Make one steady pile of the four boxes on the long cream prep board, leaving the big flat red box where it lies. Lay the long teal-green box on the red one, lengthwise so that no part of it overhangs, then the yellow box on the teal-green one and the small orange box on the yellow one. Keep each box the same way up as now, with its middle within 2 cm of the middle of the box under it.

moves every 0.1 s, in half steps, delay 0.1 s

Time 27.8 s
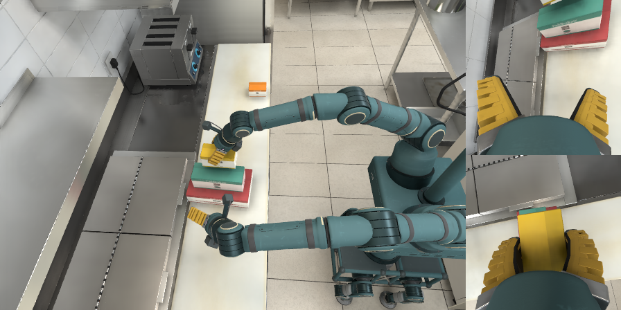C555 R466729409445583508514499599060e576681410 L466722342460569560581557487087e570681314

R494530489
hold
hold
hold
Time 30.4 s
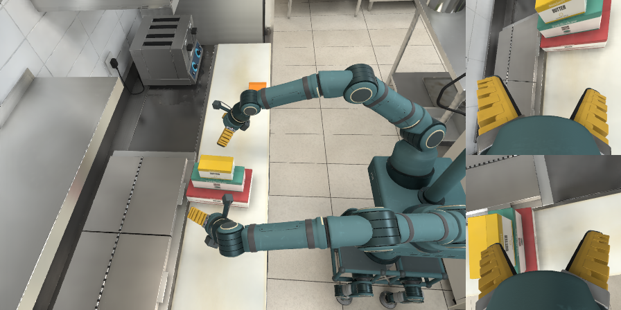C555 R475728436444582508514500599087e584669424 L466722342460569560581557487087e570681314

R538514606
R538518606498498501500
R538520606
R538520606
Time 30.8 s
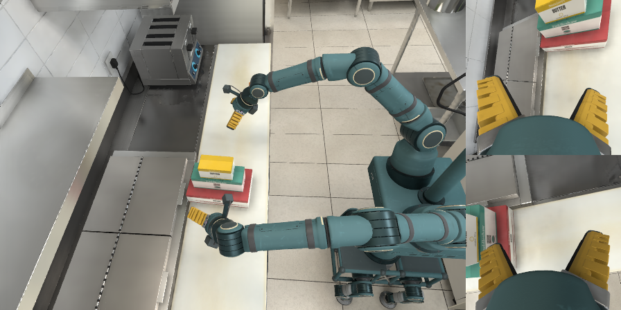C555 R483731459443582507512500599087e589665439 L466722342460569560581557487087e570681314

R540524605501498502500
R537524605
R536526603
R537528605
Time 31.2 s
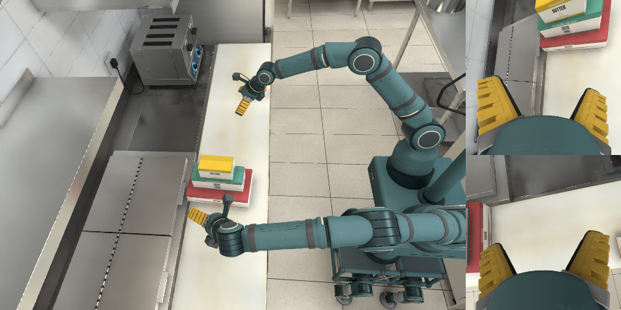C555 R491736481442581507511500599087e594666453 L466722342460569560581557487087e570681314

R536530603501498502500
R537530605
R537532605499498503500
R536534601
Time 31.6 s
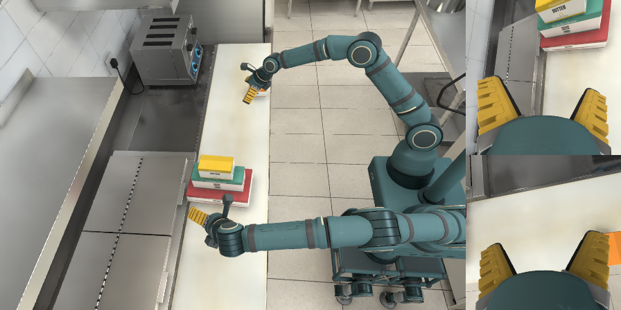C555 R499742502441581506510500599087e598670466 L466722342460569560581557487087e570681314

R537536605
R535538599501498502500
R534540602
R533544600
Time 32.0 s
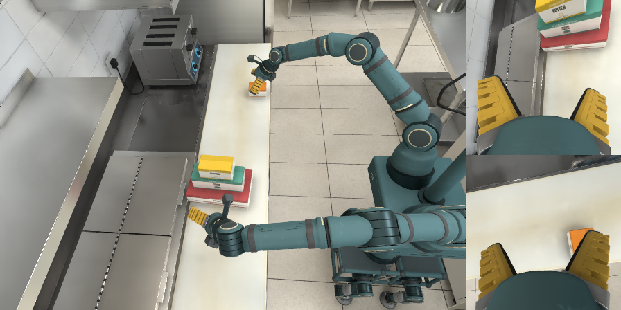C555 R506750523440580506509500600087e602678479 L466722342460569560581557487087e570681314

R532548599501498502500e502564546
R523552581
R514548560
R506532533
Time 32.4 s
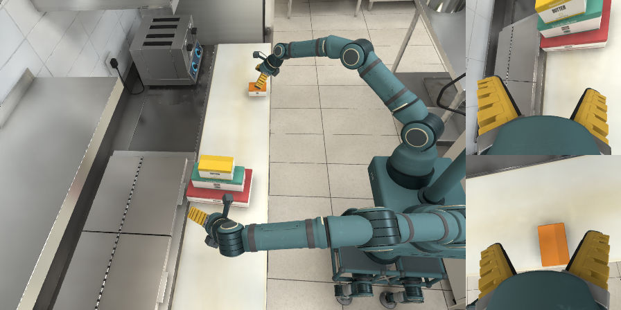C555 R511760542440580505508500600087e603691488 L466722343460569560581558487087e570681314

R502512512
hold
hold
hold
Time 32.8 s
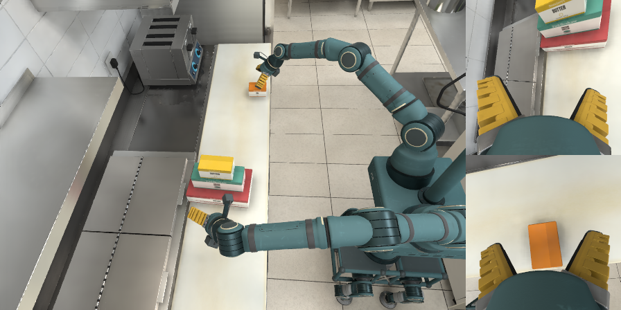C555 R512763545440580505508500600087e602696490 L466722342460569560581558487087e570681314

R500500500
hold
R499500498
hold
hold
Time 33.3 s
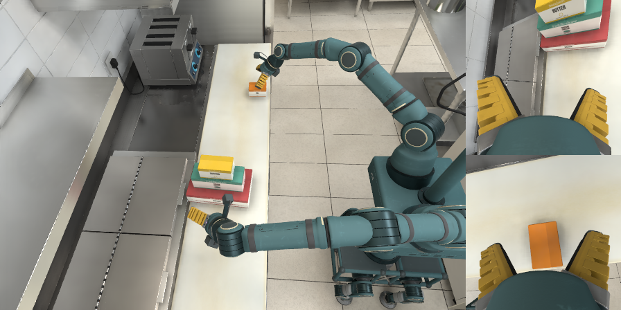C555 R512763545440580505508500600087e602696490 L466722342460569560581557487087e570681314

hold
R488524499
R479548500
R480560501
R490550503500500500469
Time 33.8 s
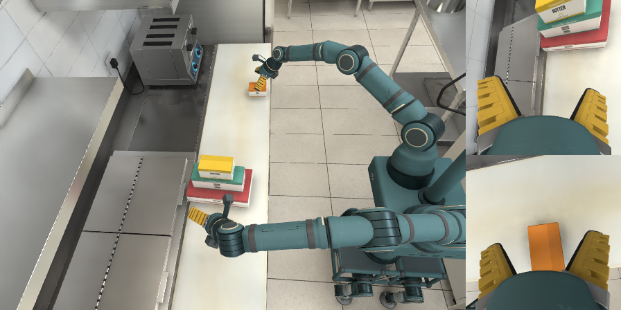C555 R510767544440580505508500600087e600700491 L466721342460569560581558488087e570681314

R498532501
R500516500
hold
hold
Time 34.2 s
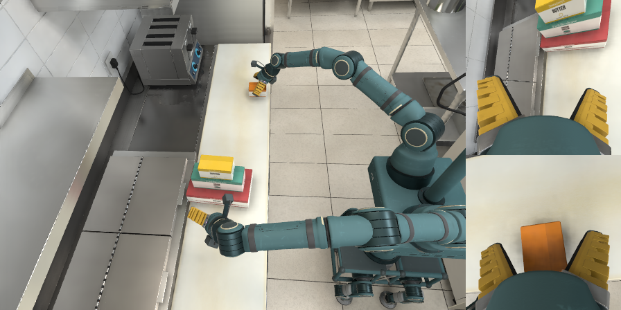C555 R508775545440580505508500600082e598706491 L466721342460569560581558487087e570681314

R499500498
hold
hold
R500500500500500500495
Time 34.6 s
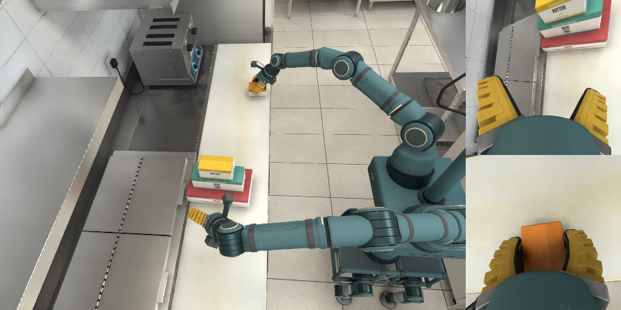C555 R508775545440580505508500600058e598706491 L466722343460569560581557487087e570681314

hold
R500498500
R498484496
R497466490
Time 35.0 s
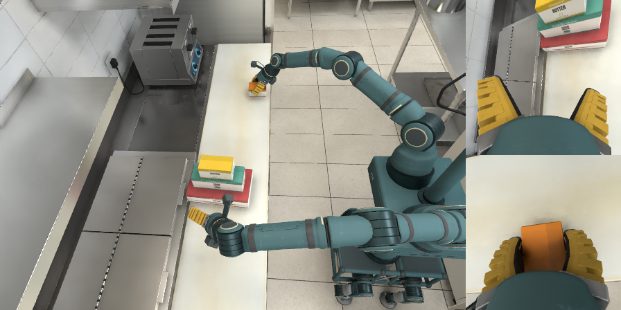C555 R508775545440580505508500600057e598706491 L466722343460569560581557487087e570681314

R494448476
R490440464
R485442454
R485452454
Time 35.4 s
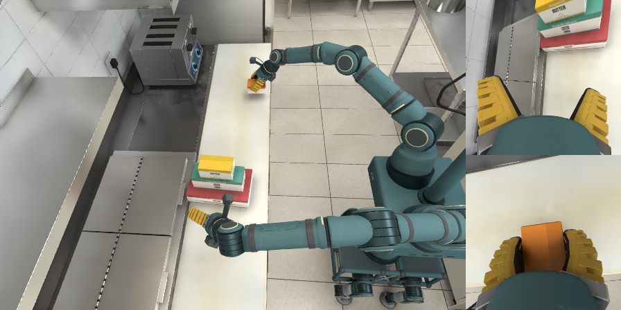C555 R507765539440580505508500600057e599698489 L466722342460569560581557487087e570681314

R490472469
R497490490
hold
hold
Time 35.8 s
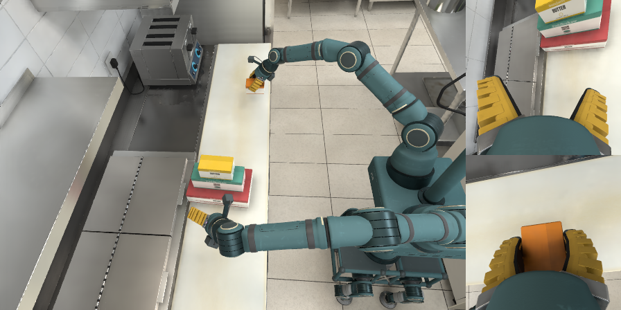C555 R505760534440580505508500600057e599691485 L466722342460569560581557487087e570681314

R488482465
R479466430500502500500
R470454405
R469456403
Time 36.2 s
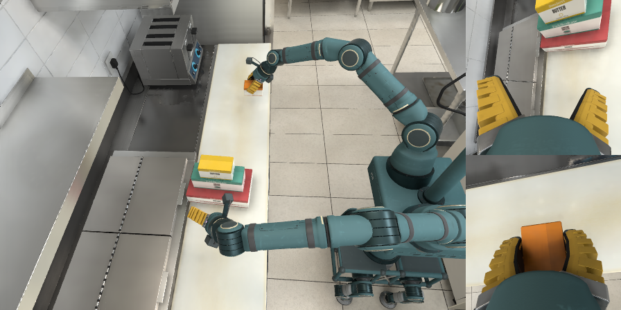C555 R502755525440580506509500600057e598687482 L466722343460569560581557487087e570681314

R466458402
R467460400500502500500
R469462399
R467462400
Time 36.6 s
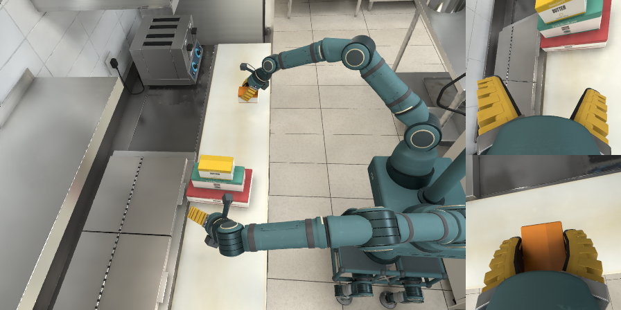C555 R496747505440579506510500600057e596676471 L466722343460569560581557487087e570681314

R468464401
R468464401500502500500
R468464401
R466464398500502500500
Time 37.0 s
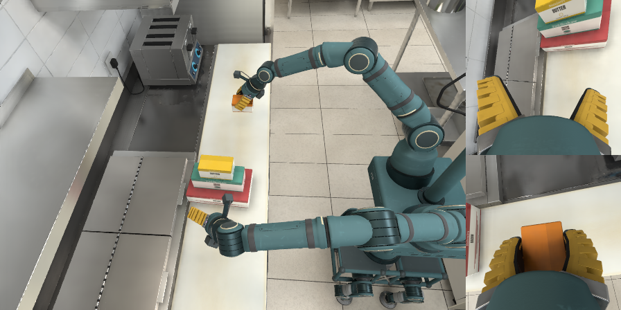C555 R489739484439579507511500599057e593670458 L466722343460569560581557487087e570681314

R467468400
R467468400
R467466400500502500500
R467466400
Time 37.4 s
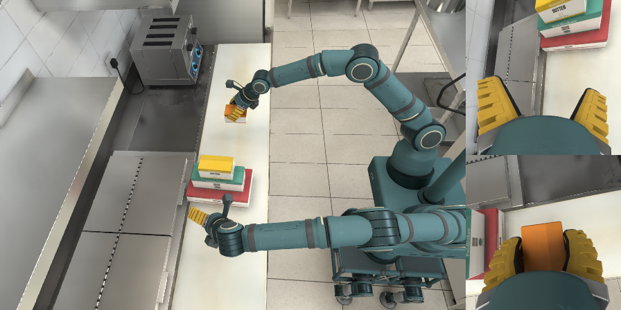C555 R482732463440579507512500599057e590666444 L466722343460569560581557487087e570681314

R467468400
R467470400500502500500
R469472399
R468472397
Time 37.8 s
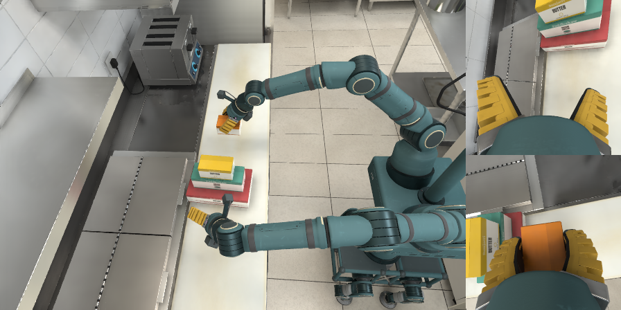C555 R475726442440580508513500599057e587666430 L466722343460569560581557487087e570681314

R466474398
R465476396500502500500
R465480396
R468486401
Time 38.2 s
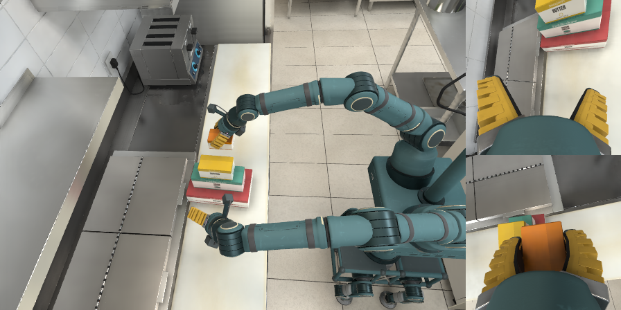C555 R469721420440580509514500599057e582671418 L466722343460569560581557487087e570681314

R475502418
R481514442
R490512469
R497504490
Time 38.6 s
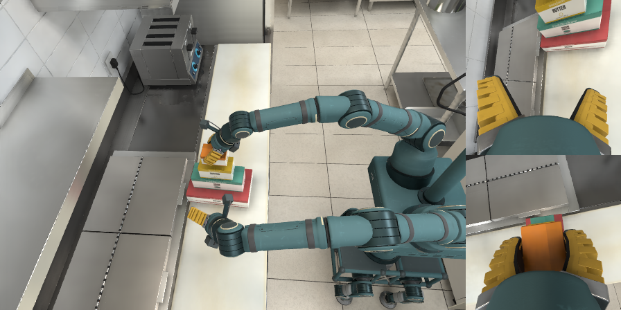C555 R464721405440580509514499599057e577679408 L466722342460569560581557487087e570681314

hold
hold
hold
R500500500500502500500
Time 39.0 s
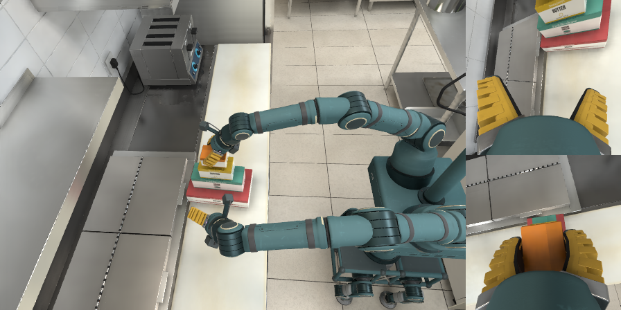C555 R464721404440580509514500599057e577680408 L466722342460569560581557487087e570681314

R500504500
R500514500
R500520500
R500520500
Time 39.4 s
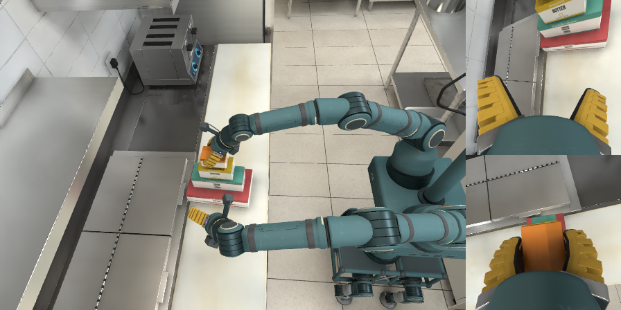C555 R464723404440579509515500599057e577680407 L466722343460569560581557487087e570681314

R500514500500500500518
hold
hold
hold
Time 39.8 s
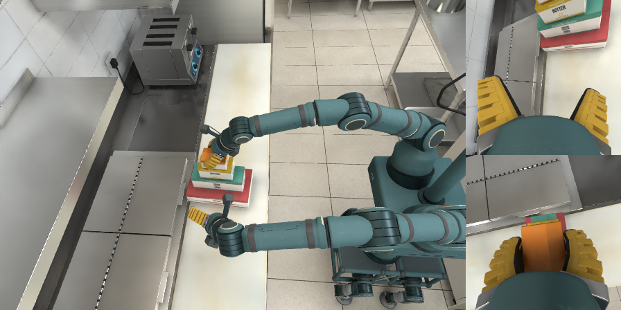C555 R464725404440579509515500599057e577681407 L466722342460569560581558487087e570681314

hold
hold
R508484502500500500509e509486495
R520456508e521466498
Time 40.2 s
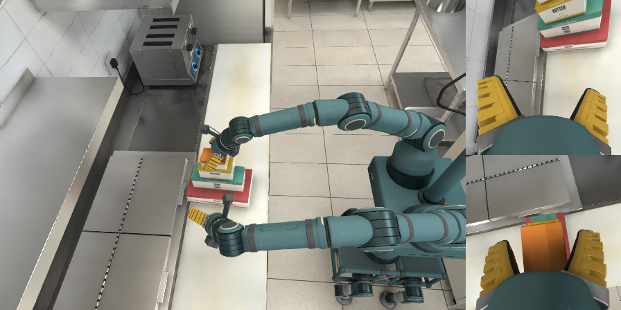C555 R464726404440580509515500599083e577681407 L466722342460569560581557487087e570681314

R543432513
R569428520
R588434526
R595444529
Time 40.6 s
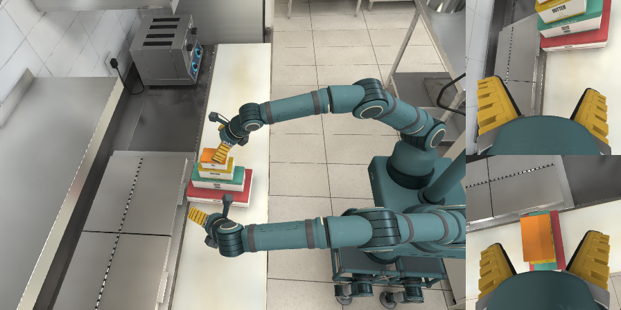C555 R474713408440579509515500599087e586669408 L466722342460569560581557487087e570681314

R592450528
R580460523
R559472516
R529486507
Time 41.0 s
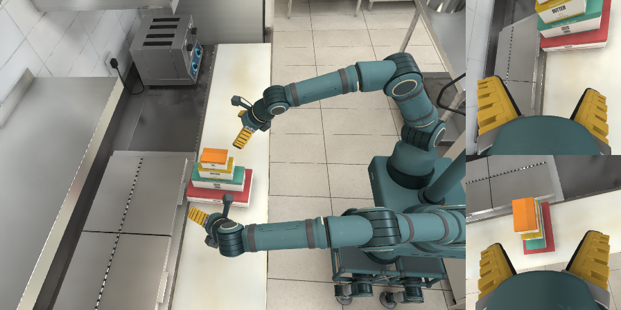C555 R492703413440579509515500599087e603652412 L466722343460569560581557487087e570681314

hold
hold
hold
hold
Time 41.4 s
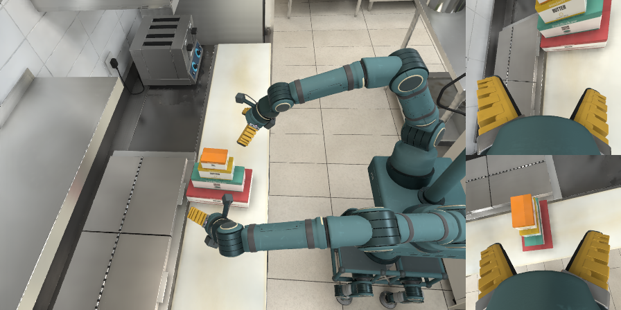C555 R494702414440579509515500599087e607650414 L466722343460569560581557487087e570681314

hold
hold
hold
hold
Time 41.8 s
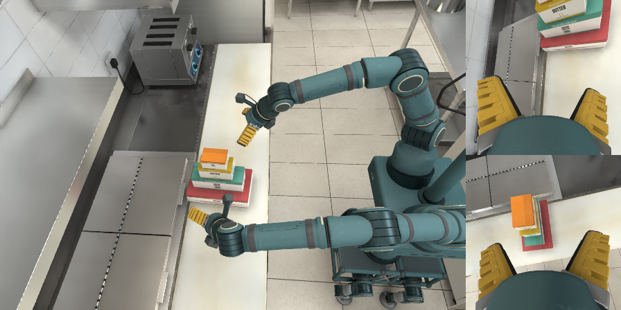C555 R494702413440580509515500599087e607650413 L466722343460569560581557487087e570681314

hold
hold
hold
hold
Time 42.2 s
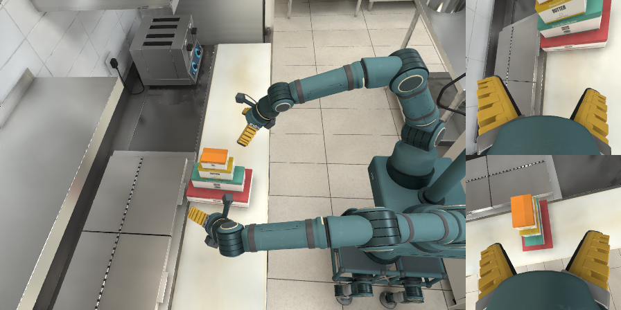C555 R494702413440580509515500599087e607650413 L466722343460569560581557487087e570681314

hold
hold
hold
hold
